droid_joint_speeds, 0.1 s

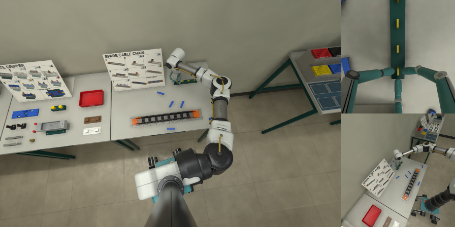R joints 78 34 -92 69 83 -78 -104, 692 -267 37, 0 0 -100, -77 63 0, 19, tips 0 -16 200, 14 8 200, -14 8 200. Torso joints 446. Base. Camera 36 -24 1095, 34 -10 -93, -28 -96 0

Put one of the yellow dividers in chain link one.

[-0.03, 0.00, 0.00, -0.01, -0.01, 0.02, 0.00, 0.89, 0.000, 0.000, 0.000, 0.000, 0.000, 0.000, 0.000, 0.000, 0.000, 0.000, 0.000, 0.000, 0.00]
